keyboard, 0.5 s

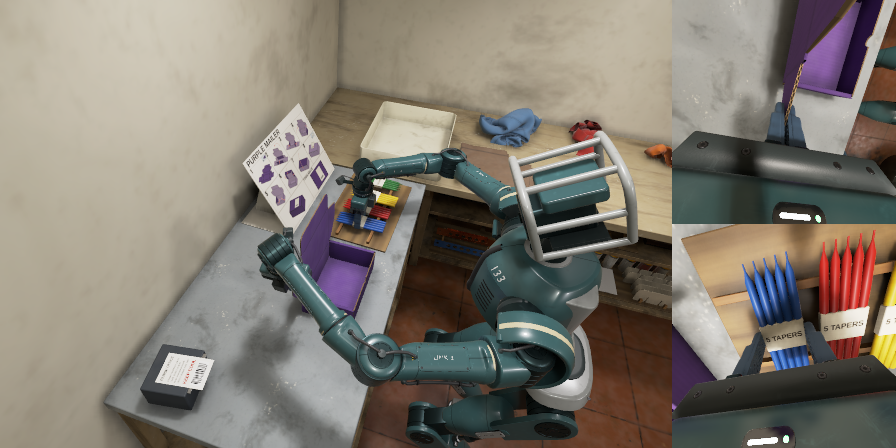R 109 987 1073, 0 100 0, 32 0 95, 54. L -85 857 675, 12 95 30, 94 -2 -33, 2. Base. Camera 1803, 2 69 73, 100 -3 0

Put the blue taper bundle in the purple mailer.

R> d23 r64 s32 e28 x9 L> x2
